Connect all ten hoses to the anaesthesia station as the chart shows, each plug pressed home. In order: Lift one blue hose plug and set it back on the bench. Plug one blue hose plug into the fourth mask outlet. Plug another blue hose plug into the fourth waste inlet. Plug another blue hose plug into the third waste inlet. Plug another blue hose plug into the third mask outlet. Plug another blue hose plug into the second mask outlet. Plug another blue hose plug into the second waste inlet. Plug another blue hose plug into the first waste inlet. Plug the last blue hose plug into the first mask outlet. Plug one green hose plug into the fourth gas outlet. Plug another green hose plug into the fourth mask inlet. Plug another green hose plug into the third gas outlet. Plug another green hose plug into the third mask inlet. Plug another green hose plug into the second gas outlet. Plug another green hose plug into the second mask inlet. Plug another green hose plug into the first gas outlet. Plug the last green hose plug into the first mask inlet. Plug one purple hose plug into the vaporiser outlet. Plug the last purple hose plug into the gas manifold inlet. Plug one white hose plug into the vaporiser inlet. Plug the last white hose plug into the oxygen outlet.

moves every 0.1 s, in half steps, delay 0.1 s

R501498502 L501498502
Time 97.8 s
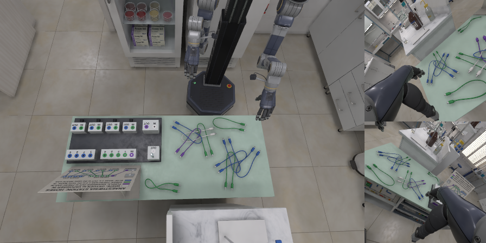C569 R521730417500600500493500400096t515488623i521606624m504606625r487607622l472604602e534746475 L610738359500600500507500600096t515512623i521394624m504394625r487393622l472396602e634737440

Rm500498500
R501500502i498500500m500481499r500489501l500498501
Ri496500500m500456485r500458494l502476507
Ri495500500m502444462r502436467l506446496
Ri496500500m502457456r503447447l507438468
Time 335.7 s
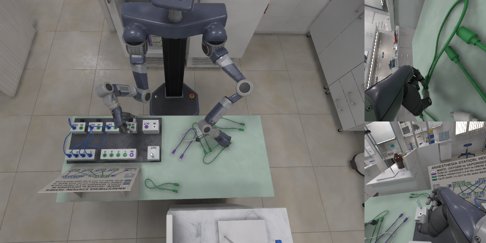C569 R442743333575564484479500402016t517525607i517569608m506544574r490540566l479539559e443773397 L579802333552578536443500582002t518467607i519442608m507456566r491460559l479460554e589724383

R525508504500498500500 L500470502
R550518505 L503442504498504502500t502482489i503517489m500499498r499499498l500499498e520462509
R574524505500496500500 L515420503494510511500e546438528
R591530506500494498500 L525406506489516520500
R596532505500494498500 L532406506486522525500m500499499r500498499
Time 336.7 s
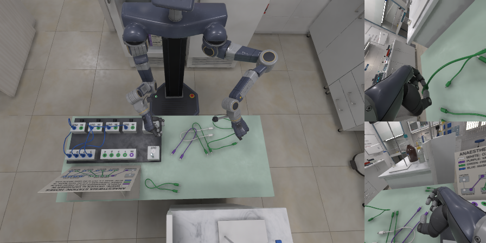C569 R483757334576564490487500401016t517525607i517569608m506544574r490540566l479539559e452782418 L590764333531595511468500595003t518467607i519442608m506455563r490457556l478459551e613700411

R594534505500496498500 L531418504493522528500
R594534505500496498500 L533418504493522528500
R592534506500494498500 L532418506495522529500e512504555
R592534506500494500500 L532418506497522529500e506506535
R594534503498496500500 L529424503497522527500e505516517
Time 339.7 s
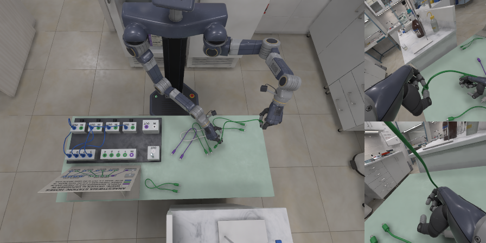C569 R572792336579562502503500400016t517525607i517569608m506544574r490540566l479539559e474774415 L605725335483599501508500600003t518467607i519442608m506455563r490457556l478459551e621702433

hold
hold
hold
hold
hold
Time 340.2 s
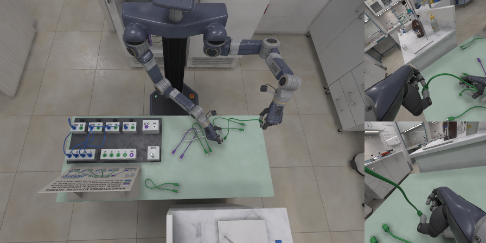C569 R572792336579562502503500400016t517525607i517569608m506544574r490540566l479539559e474774415 L605725335483599501508500600003t518467607i519442608m506455563r490457556l478459551e621702433

hold
hold
hold
hold
hold
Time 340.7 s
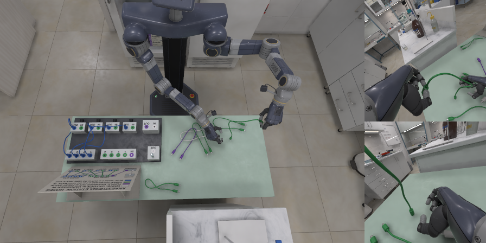C569 R572792336579562502503500400016t517525607i517569608m506544574r490540566l479539559e474774415 L605725335483599501508500600003t518467607i519442608m506455563r490457556l478459551e621702433

hold
hold
hold
hold
hold
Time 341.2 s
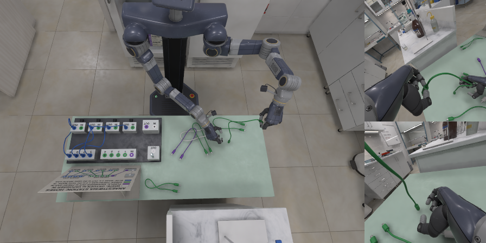C569 R572792336579562502503500400016t517525607i517569608m506544574r490540566l479539559e474774415 L605725335483599501508500600003t518467607i519442608m506455563r490457556l478459551e621702433

hold
hold
hold
L496502501
L498506500
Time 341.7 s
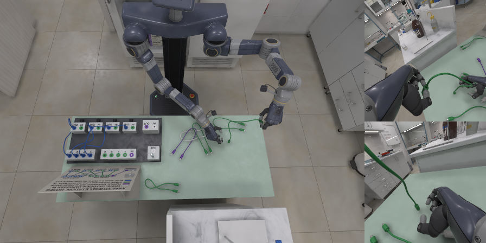C569 R572792336579562502503500400016t517525607i517569608m506544574r490540566l479539559e474774415 L605725335483599501508500600003t518467607i519442608m506455563r490457556l478459551e621702433

L498510502
L498510502
L498508502
L496508503
hold
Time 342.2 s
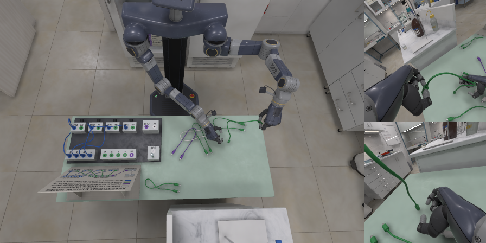C569 R572792336579562502503500400016t517525607i517569608m506544574r490540566l479539559e474774415 L605728334483599501508500600003t518467607i519442608m506455563r490457556l478459551e621703433

hold
hold
hold
R511510492495492497500
R523522484491486494500
R529526479490484490500
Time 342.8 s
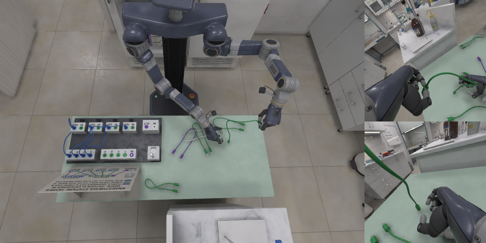C569 R573793335579561503505499400016t517525607i517569608m506544574r490540566l479539559e474774414 L605729335483599501508500600003t518467607i519442608m506455563r490457556l478459551e621704433

R530526476490482490500
R527524481492486491500 L498498502
R528518489495492493500
R528514495e523464467
R520510496e525470483
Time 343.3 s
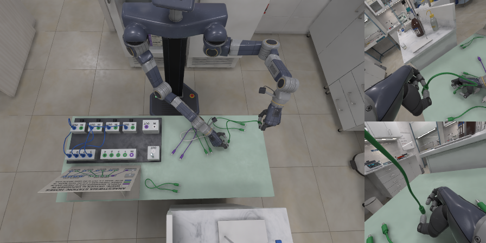C569 R582800330583555510518490402016t517525607i517569608m506544574r490540566l479539559e475766401 L605729334483599501508500600003t518467607i519442608m506455563r490457556l478459551e621704433

R514506501e521480492
R507500503e513488496
Re506494499
hold
hold
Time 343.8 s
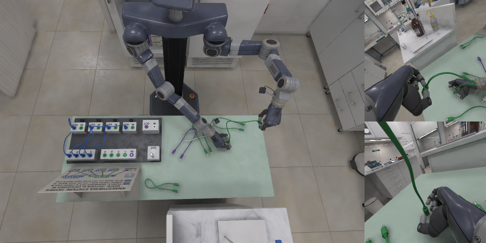C569 R586801329583555510518490402016t517525607i517569608m506544574r490540566l479539559e479762399 L605729334483599501508500600003t518467607i519442608m506455563r490457556l478459551e621704433

hold
hold
Rt500504500i500496500
Rt500505500i500495500 Lt502482490i504517488
Ri500495500
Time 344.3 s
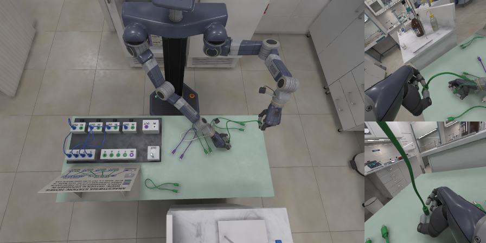C569 R586802330583555510518490402016t517526607i517568608m506544574r490540566l479539559e479762399 L605729334483599501508500600003t518467607i519442608m506455563r490457556l478459551e621704433

Ri500495500
Ri500495500
Rt500501500i500495500
Rt501503500i501495500
Rt501504500i501495500
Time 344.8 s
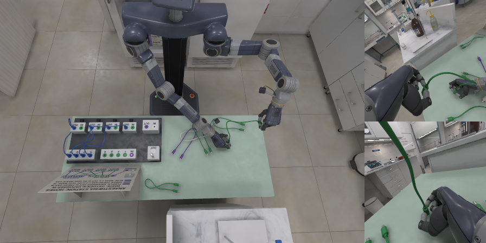C569 R586801330583555510518490402007t517530607i518561608m506544574r490540566l479539559e479762399 L605729335483599501508500600003t518467607i518442608m506455563r490457556l478459551e621704433

Ri501495500
Rt500500499i500498499
Rt500503497i501496497m500500499r500500498l500500499
Rt500507495i501493495m500500497r500500497l500500497
Rt501509496l501500497
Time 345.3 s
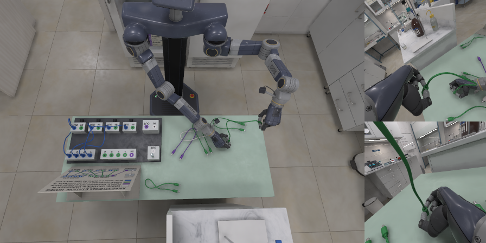C569 R586801330583555510518490402004t518532607i519557608m506544574r490540566l479539559e479762399 L605729335483599501508500600003t518467607i518442608m506455563r490457556l478459551e621704433

Ri501491495m500500497r500500497
Rm500500497r500500497l501501498
Rt500508496m500500497l501500498
Rm500500497r500500497l500500498
Rm500500497l500500498
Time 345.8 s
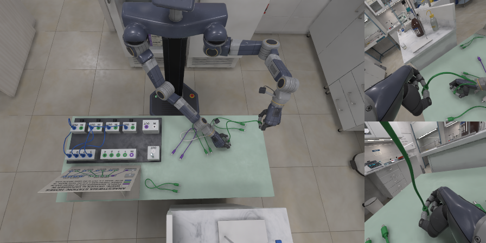C569 R586801330583555510518490402003t518533606i518558608m506544569r490540561l479540555e479762399 L605729335483599501508500600003t518467607i518442608m506455563r490457556l478459551e621704433

hold
Ri502490495m500500497r500501497l500501498
hold
hold
Rm500501498r499501499l500501499
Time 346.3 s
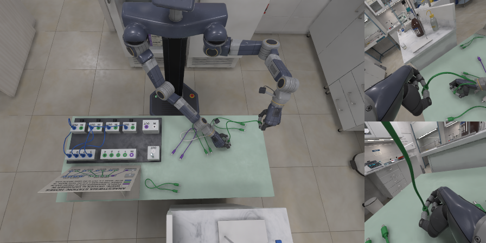C569 R586801330583555510518490402003t518533606i518558608m506544564r490541557l479540552e479762399 L605729335483599501508500600003t518467607i518442608m506455563r490457556l478459551e621704433

R496494503t501510495i502489493m500501499r499502499 L496498501
R494482503t501515492i503484490 L487498496500500502500
R490468502t502516491i504483489 L476496492501498504500
R488460500500504500500t502517490i504482488 L472496489501498506500
R473456497500510500500 L462496482499498506500
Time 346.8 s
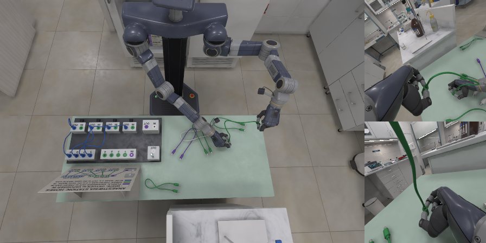C569 R585797329583555510518490402003t518533607i518558608m506545563r490543556l478541551e478763400 L602729333481598502507500600003t518467607i518442608m506455563r490457556l478459551e621704432

R452454491500516500500 L453496478499496508500e495498474
R436454485500520500500 L447496475500496510500t502483490e493492475
R423452481500524500500 L440496472500494512500
R414454477502528500500 L433494467500494512500
R412450475502530500500 L431494466500494512500
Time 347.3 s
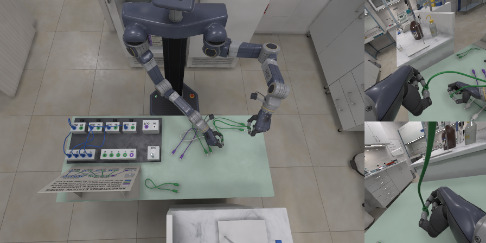C569 R569785325584555494499491400003t518533607i518557608m506545563r490543556l478541551e475772412 L587728326472596501503500600003t518467607i518442608m506455563r490457556l478459551e619703425

R411452478502530500500 L431496466498494513500
R413450479502528500500 L433496465498494513500e487500462
R415450479502528500500 L433494465498494513500e485496462
R414450477502528500500 L431494466498494513500e483498460
R413452477502528500500 L431496468498494513500e480500459
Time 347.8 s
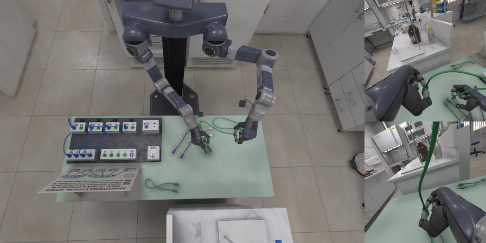C569 R544771317579555472471493405003t518533607i518557608m506545563r490543556l478541551e472776419 L568727316460592499498500600003t518467607i518443608m506455563r490457556l478459551e615702414

R414450477500528500500 L431496466498494513500e478500457
R415452479500528500500 L433494465498494513500e476504456
R415450479502530500500 L433494465498494513500e474504456
R415450479502530500500 L431496468499496514500e472502456
R414450477502528498500 L431496468498494513500e470498459
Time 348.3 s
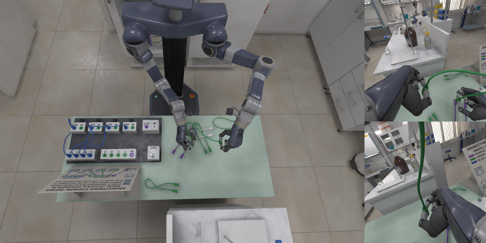C569 R519758310568555452445495417003t518533607i518557608m506545563r490543556l478541551e472776419 L549726305449586496492500600003t518467607i518443608m506455563r490457556l478459551e609702403

R414452477502528498500 L431496466498494513500e468500459
R414452477502530500500 L431494466496494513500e466504457
R414450477502530500500 L431496468496494513500e464506458
R413450477500528500500 L433496467498494513500e463500462
R413452477500528498500 L431494466498494513500
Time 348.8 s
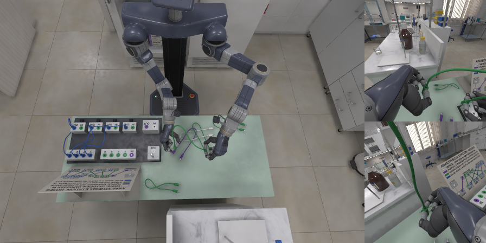C569 R494745303553555435424497435003t518533607i518557608m506545563r490543556l478541551e476771412 L530725295439579492487500599003t518467607i518443608m506455563r490457556l478459551e600703392

R413452477502530498500 L431494466496494513500
R414452477502530500500 L431496466496494513500
R414452477500530500500 L433496467496494513500
R413452479500530498500 L431496468496494513500e449504465
R413452479500528498500 L431496466496494513500e448500469
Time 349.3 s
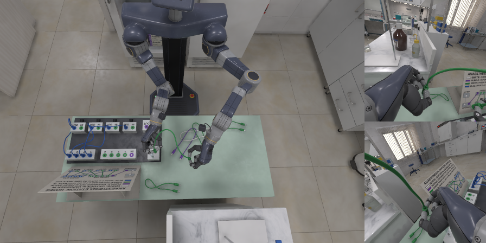C569 R470732295534555423409498459003t518533607i518557608m506545563r490543556l478541551e480763401 L510724285430570487482500598003t518467607i518443608m506455563r490457556l478459551e588704382

R419454478500528498500 L435494469496494511500
R436464483500522498500t501517491 L449496477497494509500
R458476491500514500500 L467496486497496507500
R479486498500508500500 L485496495
hold
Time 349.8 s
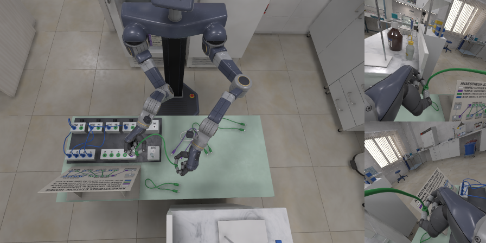C569 R452723291519555418403500477003t518533607i518557609m506545563r490543556l478541551e479754391 L496723278425564483478500598003t518467607i518443608m506455563r490457556l478459551e576704375

hold
hold
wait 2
R500500502
R501500504
hold
